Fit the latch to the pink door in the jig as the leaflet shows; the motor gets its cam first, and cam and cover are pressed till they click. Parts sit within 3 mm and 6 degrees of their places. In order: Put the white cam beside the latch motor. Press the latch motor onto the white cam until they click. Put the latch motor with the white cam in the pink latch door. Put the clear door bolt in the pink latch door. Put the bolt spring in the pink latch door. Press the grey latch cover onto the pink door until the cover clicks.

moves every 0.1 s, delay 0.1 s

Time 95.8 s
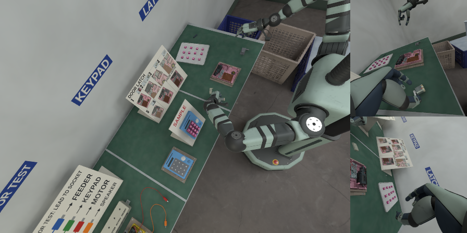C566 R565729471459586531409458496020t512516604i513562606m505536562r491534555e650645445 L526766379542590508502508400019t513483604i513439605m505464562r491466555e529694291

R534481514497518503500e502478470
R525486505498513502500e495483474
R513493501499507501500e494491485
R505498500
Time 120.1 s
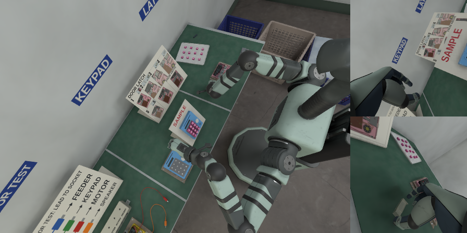C566 R512774402500600500516500599034t513507604i513571606m505536562r491534555e552676379 L458708293450586511565545439011t513477604i512444605m505464562r492466555e522694213

R501502501
R501502500
R502502500
R502502500
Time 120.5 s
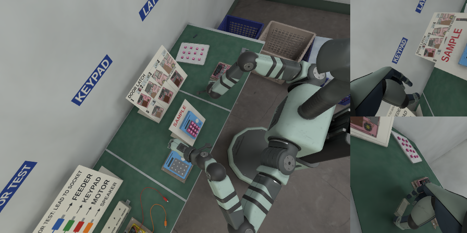C566 R512775402500600500516500599034t513507604i513571606m505536562r491534555e551677379 L458708293450586511565545439011t513477604i512444605m505464562r492466555e522694213

R501502500
R501502500
R501502500
R501499500
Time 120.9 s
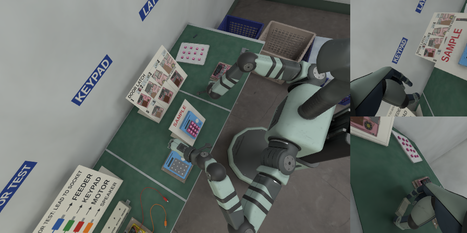C566 R512776402499600500516500599034t513507604i513572606m505536562r491534555e551678379 L458708293450586511565546439011t513477604i512444605m505464562r492466555e522694213

hold
hold
R502500501
hold
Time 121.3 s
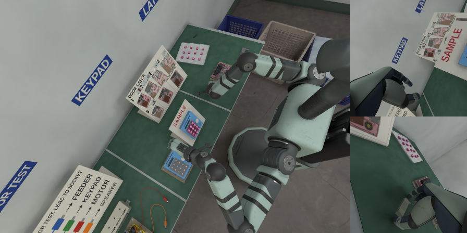C566 R512776402500600500516500599034t513507604i513571606m505536562r491534555e551678379 L458708294450586511565545439011t513477604i512444605m505464562r492466555e522694213

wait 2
R501499500t500503500i500499500
Rt500506500i500496500
hold
Rt500505500i500496500
Rt500504500i500495500
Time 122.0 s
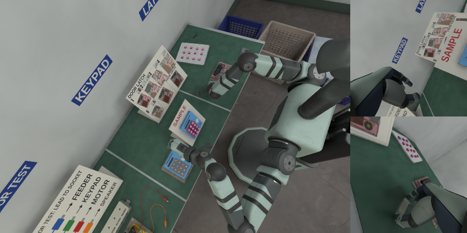C566 R512776402500600500516500599027t513512604i513568606m505536562r491534555e551678379 L458708293450586511565545439011t513477604i512444605m505464562r492466555e522694213

Rt500504500i500495500
Rt500504500i500495500
Rt500501500i500498500
Rt500503499i500495499m500500499r500500499
R502496500m500500498r500500497
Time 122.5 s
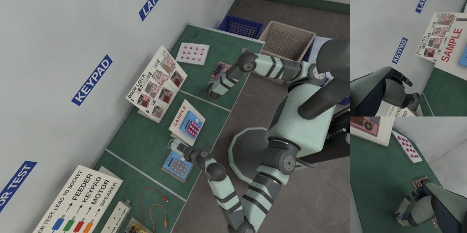C566 R512776402500600500516500599023t513515605i513564606m505536562r491534555e551678379 L458708293450586511565545439011t513477604i512444605m505464562r492466555e522694213

R502493500t500505499i500495499m500500497
R501489500t500506500m500500497
R501486500r500500498
R502484500m500500498
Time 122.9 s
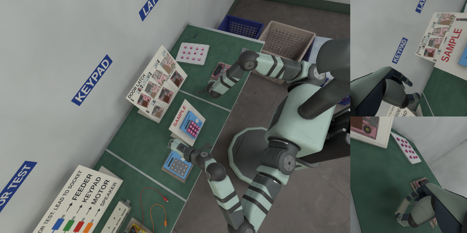C566 R512772402499600500516500599022t512515604i512563605m505537559r491534552e552676379 L458708293450586511565545439011t513477604i512444605m505464562r492466555e522694213

R502483501
R501489501
R501496500
hold
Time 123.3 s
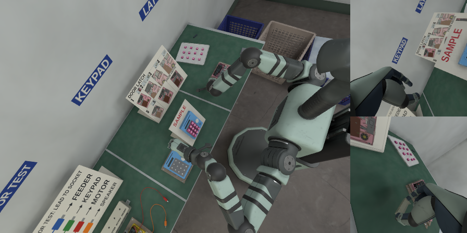C566 R512767402500600500516500599022t512515605i512563605m506537557r491534551e554671379 L458708293450586511565546439011t513477604i512444605m505464562r492466555e522694213

hold
hold
R503488502501497500500
R505478503502493500500
R509480507503485501500
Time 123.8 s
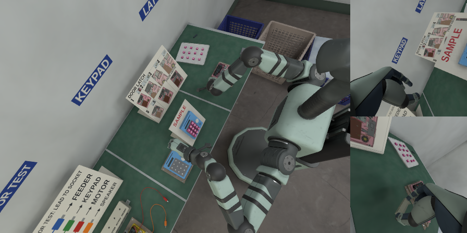C566 R513764403500600501513499599022t512515605i512563605m506537557r491534551e554670379 L458708294450586511565545439011t513477604i512444605m505464562r492466555e522694213

R513488511504477502500
R514493512505474503500
R514495512505474503500
R514497512506474502500
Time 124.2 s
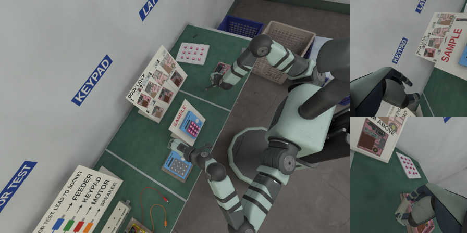C566 R517759407495600507479493597022t512515605i512563605m506537557r491534551e562659383 L458708294450586511565546439011t513477604i512444605m505464562r492466555e522694213

R514498512506473502500
R514498512505473502500
R513498513505474502500
R508499517505474502500
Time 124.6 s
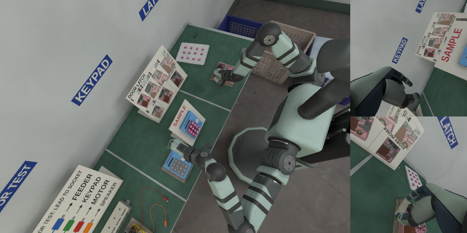C566 R523758413489599511443484580022t512515605i512563605m506537557r491534551e569654391 L458708293450586511565545439011t513477604i512444605m505464562r492466555e522694213

R503499520505473502500
R505500520505473502500
R511499518505473501500e547507543
R517498515504473501500e549510537
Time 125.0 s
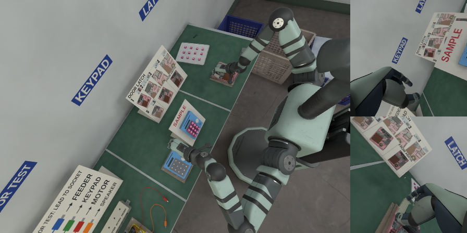C566 R524758421481597513417477551022t512515605i512563605m506537557r491534551e584654409 L458708294450586511565545439011t513477604i512444605m505464562r492466555e522694213

R520498510504472501500e549513532
R522499506505472500500e545513525
R523500505505472499500e537511517
R520500507504472499500
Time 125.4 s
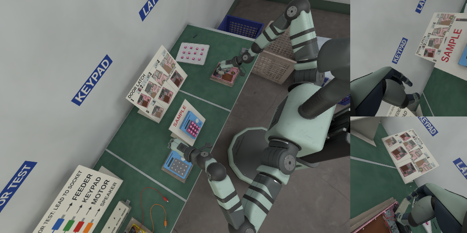C566 R533758425477597511404475512022t512515605i512563605m506537557r491534551e605658422 L459708294450586511565545439011t513477604i512444605m505464562r492466555e522694213

R516501511504472499500
R514502513505473498500
R513502513505473497500
R513502512504473497500
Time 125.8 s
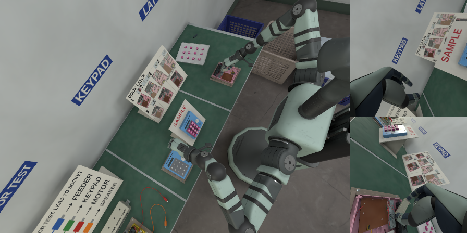C566 R539758430475597507407478470022t512515605i512563605m506537557r491534551e614661426 L458708294450586511565545439011t513477604i512444605m505464562r492466555e522694213

R514502512504473497500
R514503512504473497500
R514504512504473497500
R513507512504474497500
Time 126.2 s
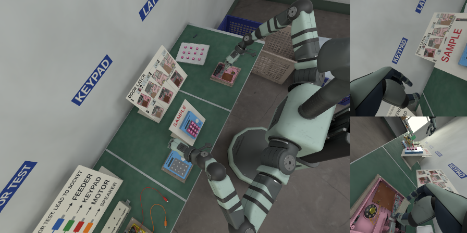C566 R545760435477597503426485434022t512515605i512563605m506537557r491534551e611664427 L458708294450586511565545439011t513477604i512444605m505464562r492466555e522694213

R512510512504475497500
R509516507503483498500
R504519502501493499500
R502513500
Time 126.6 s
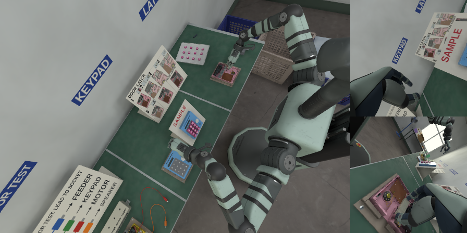C566 R549765439479598501449490414022t512515605i512563605m506537557r491534551e605670429 L458708294450586511565545439011t513477604i512444605m505464562r492466555e522694213

hold
hold
hold
hold
hold
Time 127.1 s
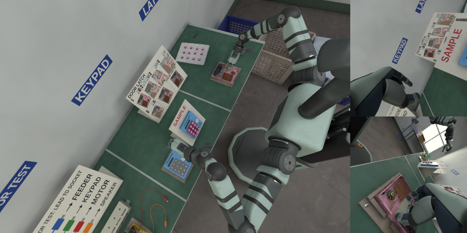C566 R549768439480598501449490414022t512515605i512563605m506537557r491534551e604672430 L458708294450586511565545439011t513477604i512444605m505464562r492466555e522694213

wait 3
R500499499
hold
hold
R501500499
hold
R501500499
R499504499500499500500
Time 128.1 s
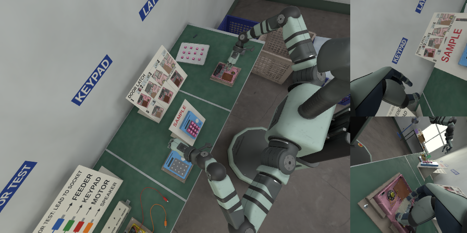C566 R549768439480598501449490414022t512515605i512563605m506537557r491534551e604672430 L458708294450586511565545439011t513477604i512444605m505464562r492466555e522694213

R497508498499498500500
R498508499
R500507500
R501504499
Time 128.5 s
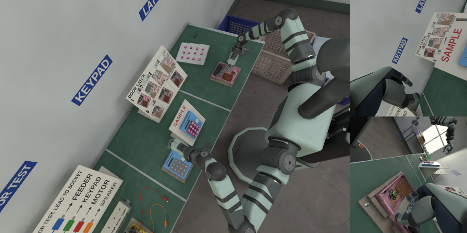C566 R548771439480598500451490414022t512515605i512563605m506537557r491534551e602675431 L458708294450586511565545439011t513477604i512444605m505464562r492466555e522694213

R503502499
R503500499500500499500
R502500500498499497500
R501500501496499494500
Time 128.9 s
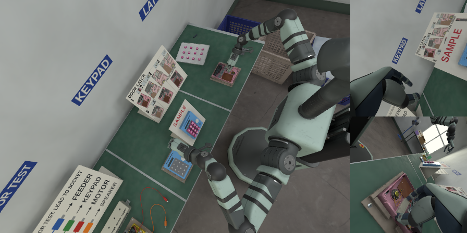C566 R549772439481598499451490414022t512515605i512563605m506537557r491534551e602676431 L459708294450586511565545439011t513477604i512444605m505464562r492466555e522694213

R500501502495499491500
R500501502495498492500
R500502502497499494500
R501501502499500496500
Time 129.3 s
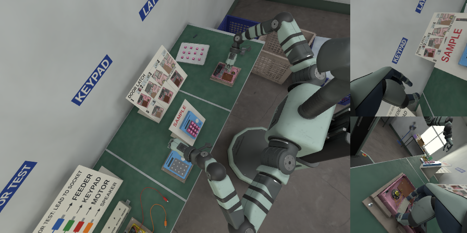C566 R549773439492599492452489413022t512515605i512563605m506537557r491534551e600680432 L458708294450586511565545439011t513477604i512444605m505464562r492466555e522694213

R502500501
R502500501
hold
hold
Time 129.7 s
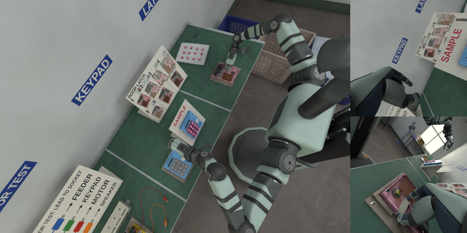C566 R549773440495600492451490413022t512515605i512563605m506537557r491534551e599681432 L458708294450586511565545439011t513477604i512444605m505464562r492466555e522694213

hold
R502500501
R503500502
R502500502
Rt500504499i501497500
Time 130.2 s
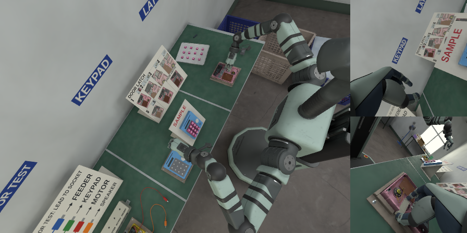C566 R550773441495600492451490413022t512515605i512563605m506537557r491534551e599682432 L458708294450586511565545439011t513477604i512444605m505464562r492466555e522694213

Rt500501500i500499500
R501499499t500499500i499500500
Ri500501500
Rt500499500i500501500
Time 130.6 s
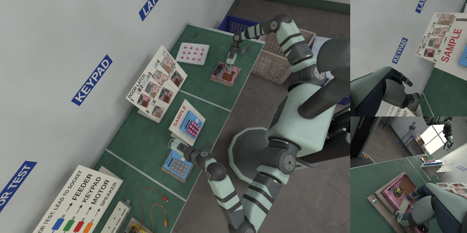C566 R550773441495600492451490413024t512514605i512564605m506537557r491534551e599682432 L458708294450586511565545439011t513477604i512444605m505464562r492466555e522694213

Rt500499500
Rt500497500i500503500
Rt500495500i500504500m500500502r500500501
Rt500496500m500500503r500500503
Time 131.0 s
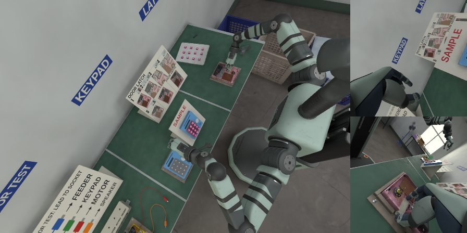C566 R550773441495600492451490413027t512512605i512566605m506537557r491534551e599682432 L458708294450586511565545439011t513477604i512444605m505464562r492466555e522694213

Rm500500504
R501498500r500500503
R501493500m500500502
R501488501
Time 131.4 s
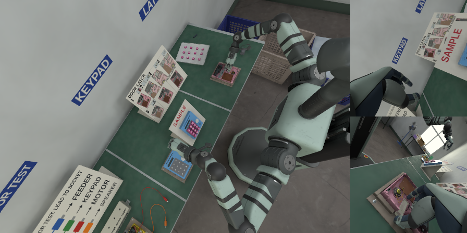C566 R550773441495600492451490413031t512509605i512569605m505536561r491534554e600682432 L458708294450586511565545439011t513477604i512444605m505464562r492466555e522694213

R502485505
R502483510
R502486511
R502491508
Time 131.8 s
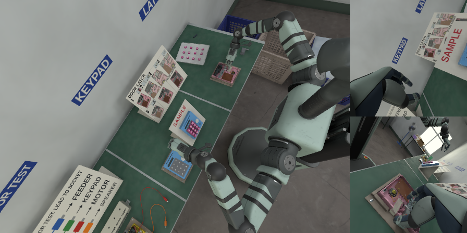C566 R550766444495600492451490413031t512509605i512569605m505536562r491534555e601679432 L458708294450586511565545439011t513477604i512444605m505464562r492466555e522694213

R501496504
hold
hold
hold
hold
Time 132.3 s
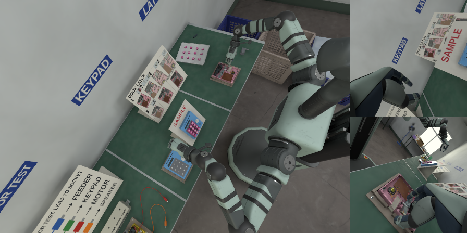C566 R550765446495600492451490413031t512509605i512569605m505536562r491534555e602680433 L458708294450586511565545439011t513477604i512444605m505464562r492466555e522694213

Ri500501500
R501499499t500496501i500506501
Rt500489500i500513500
Rt501483499i501517499
Rt501485498i501513498
hold
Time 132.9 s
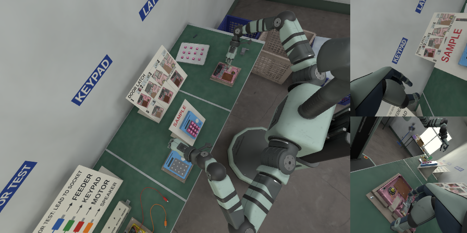C566 R550765446495600492451490413052t512496605i512584605m505536562r491534555e602680432 L458708294450586511565545439011t513477604i512444605m505464562r492466555e522694213

Rt500496499i500503499
hold
hold
R504496500502505502500t500503501i500497501
R507492500504511505500t500506501i500494501
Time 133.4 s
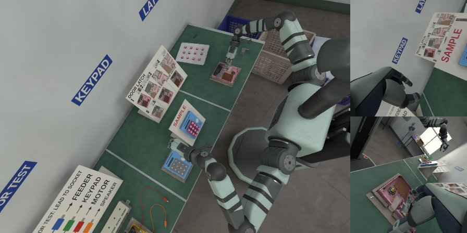C566 R550765446494600492451490414060t513490603i513588604m505536562r491534555e602680432 L458708294450586511565545439011t513477604i512444605m505464562r492466555e522694213

R509488499506516507500t500509499i500491497
R511487499507520508500t500510494i500490492
R511486500508522509500t500511489i500491489e528472490
R511486500508522509500t500511488i500493488
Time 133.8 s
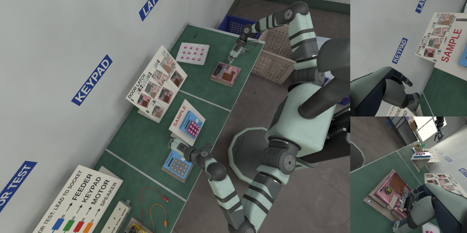C566 R553760446483598504431491429042t513501601i513575601m505536562r491534555e610668430 L459708294450586511565546439011t513477604i512444605m505464562r492466555e522694213

R511487499508521509500t500510491i500492493
R511487499508521509500t501510495i501491496
R510487500508521509500t501510498i501490499
R510487500508521508500t501510500i501490500e507484487
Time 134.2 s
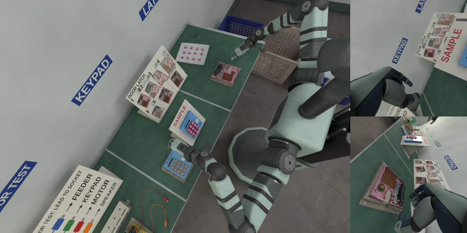C566 R558754447474594523412488453024t514514591i513564591m505536562r491534555e622658424 L458708294450586511565545439011t513477604i512444605m505464562r492466555e522694213

R508489500506517506500i501495500e494485489
R505492500504511505500t500502500i500499500e490490493
R502497500502505503500t499496499i500498499m500500499r500500499
R501499500t500495500i500499500m500500501r500500501
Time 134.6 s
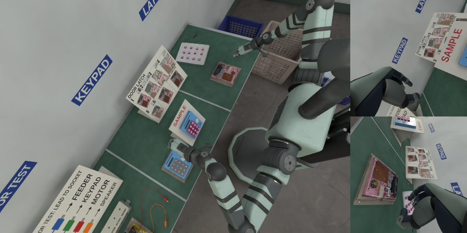C566 R560750448473589536406482472013t514522591i514558591m505536562r491534555e623652420 L458708294450586511565545439011t513477604i512444605m505464562r492466555e522694213

Rt501500500i500498500
R502500499500500500500t501504500m500500501r500500501
R501500499
Rt500502499i501497499m500500499r500500499 B500500501
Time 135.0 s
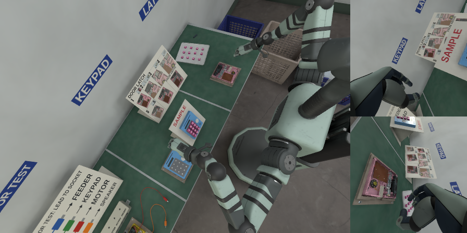C566 R560750448473589537405482473013t515521591i514556591m505536563r491534556e622652420 L459708294450586511565545439011t513477604i512444605m505464562r492466555e522694213

Rt500501500i500499500r501500500 B503496508
Rt500501500i500498500r500500499 B509489521
Ri500501501r500500501 B515481536
Rm500500501 B521474548
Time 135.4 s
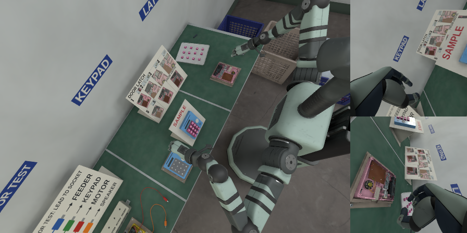C566 R554750448471589536407482468010t515523590i515554591m506536562r492534555e619652423 L459708290450586509568546442011t513477604i512444605m505464562r492466555e525694213

B526468559
B529465566
Rr500500499 B530464571
B531464571
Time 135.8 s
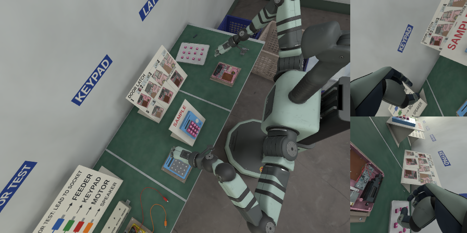C566 R525750455465589529414482452010t515523590i515555592m506536563r492534556e596652439 L461708282449586499577545455011t513477604i512444605m505464562r492466555e539694217

B530465568
B527467562
B523472554
B517479542
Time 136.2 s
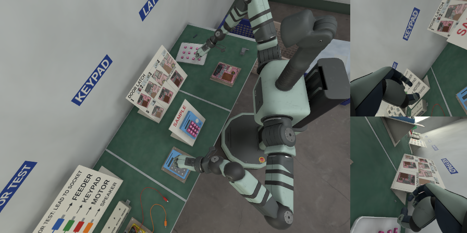C566 R493751454460589522425482436010t515523590i515555592m506536563r492534555e565652453 L465708272450586489584545472011t513477604i512444605m505464562r492466555e555694224

B511486528
B505493513
hold
hold
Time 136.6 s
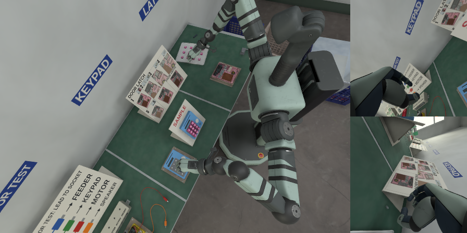C566 R482750452459589519430482431010t515523590i515555592m506536563r492534555e550652457 L467708268451586486586545478011t513477604i512444605m505464562r492466555e562694228

R501499500
hold
hold
hold
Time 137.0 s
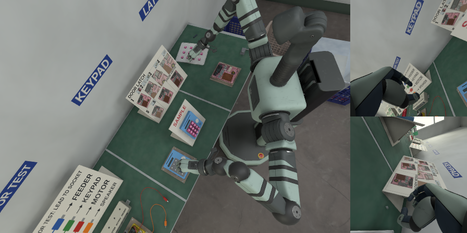C566 R483750452459589519430482431010t515523590i515555592m506536563r492534555e551652457 L467708268451586486586545478011t513477604i512444605m505464562r492466555e562694228

hold
R494506504498498495500
R485514508496496490500
R478522512495494485500
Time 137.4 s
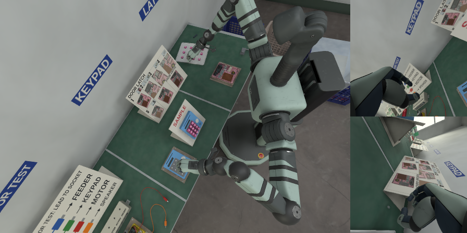C566 R481752453463591516431484429010t515523590i515555592m506536563r492534555e549653457 L467708268451586486586546478011t513477604i512444605m505464562r492466555e562694228

R473527515494493482500
R471528515493492481500
R473527514493493482500
R480521512495495486500
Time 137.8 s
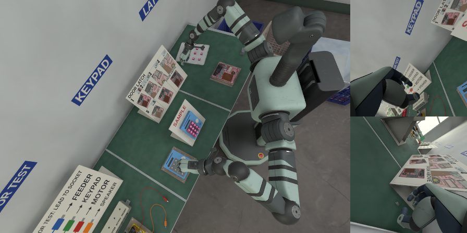C566 R470765459488599505436496423010t515523590i515555592m506536563r492534555e535666459 L467708268451586486586545478011t513477604i512444605m505464562r492466555e562694228

R487513509497496491500
R494505504498498496500
R499501501
hold
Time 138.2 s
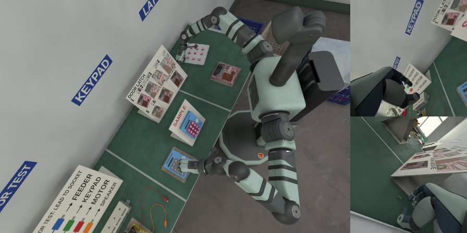C566 R465770461500600499440500420010t515523590i515555592m506536563r492534555e528680460 L467708268451586486586545478011t513477604i512444605m505464562r492466555e562694228

hold
hold
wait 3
R500501498500501500500
R499502496500503500500
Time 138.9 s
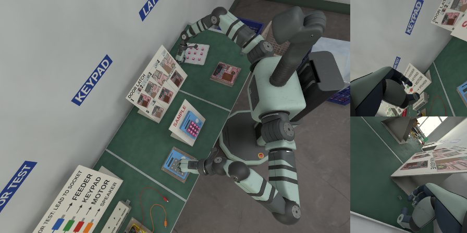C566 R465770461500600500439500420010t515523590i515555592m506536563r492534555e528680460 L467708268451586486586545478011t513477604i512444605m505464562r492466555e562694228

R499503496500504500500
R500503496500504500500
R500503496500504500500
R499502496500505500500
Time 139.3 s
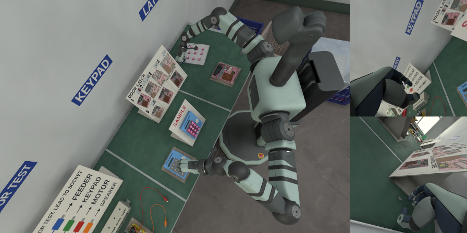C566 R464772460500600500435500424010t515523590i515555592m506536563r492534555e528680460 L467708268451586486586545478011t513477604i512444605m505464562r492466555e562694228

R499503495500505500500
R500503495500504500500
R500503496501503500500
R500503496501504501500
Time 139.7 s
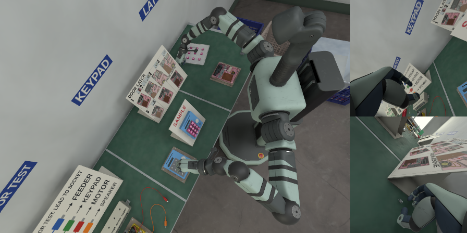C566 R463773458500600499430500428010t515523590i515555592m506536563r492534555e527679459 L467708268451586486586545478011t513477604i512444605m505464562r492466555e562694228

R500503496500504500500
R499503496500504500500
R499503496500504500500
R500503496
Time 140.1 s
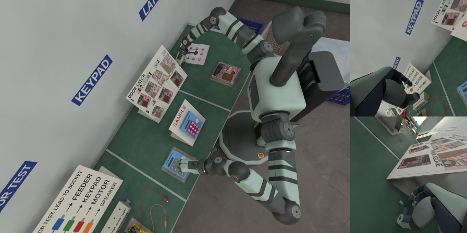C566 R463775456500600500426500432010t515523590i515555592m506536563r492534555e527678458 L467708268451586486586545478011t513477604i512444605m505464562r492466555e562694228

R500504497500501500500
R500504497500502500500
R499504497
R500503498
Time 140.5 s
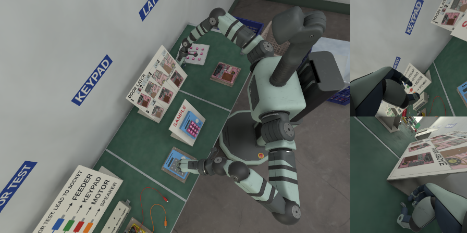C566 R462777455501600500424501435010t515523590i515555592m506536563r492534555e526679457 L467708268451586486586545478011t513477604i512444605m505464562r492466555e562694228

R501502499
R501502500
R501502500
R501502500
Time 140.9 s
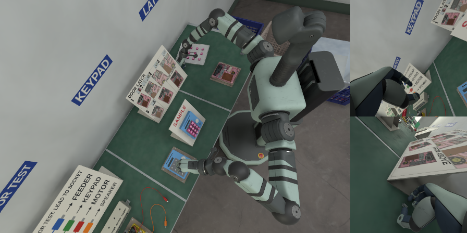C566 R462778454500600500424500435010t515523590i515555592m506536563r492534555e525680457 L467708268451586486586545478011t513477604i512444605m505464562r492466555e562694228

R501502500
R501502500
R501502500
R501502500
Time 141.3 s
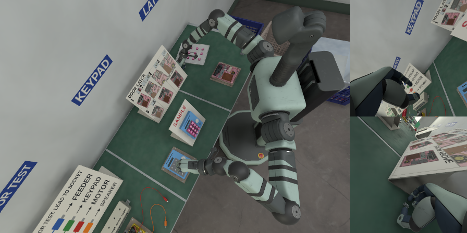C566 R462779454500600500424500435010t515523590i515555592m506536563r492534555e525681457 L467708268451586486586545478011t513477604i512444605m505464562r492466555e562694228

R501499500i499501500
hold
hold
hold
